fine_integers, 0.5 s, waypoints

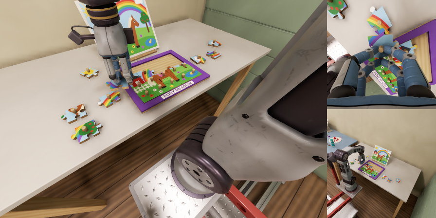R 626 63 88, 0 0 -100, 89 -45 0, 8, tips 18 -12 146, 18 12 146, -18 5 145, -18 -7 146. Base. Camera 301 146 328, 49 -36 -79, -59 -81 0
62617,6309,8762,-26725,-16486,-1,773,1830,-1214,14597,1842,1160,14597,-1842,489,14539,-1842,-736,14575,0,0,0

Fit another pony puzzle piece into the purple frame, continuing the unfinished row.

64912,-3148,8739,-30961,-5490,63,0,1831,-789,14426,1842,462,14346,-1842,14,14333,-1842,-143,14288,1,-3,0
